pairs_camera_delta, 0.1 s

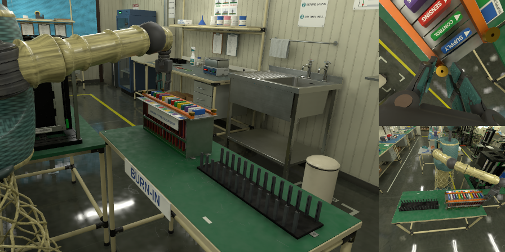R -142 -214 1625, -5 95 31, -93 -16 34, 32. Base. Camera 538, 4 -95 -32

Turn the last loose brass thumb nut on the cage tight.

position x=+0 y=+2 z=+0 rotation rx=+0.1 ry=-1.6 rz=-0.5
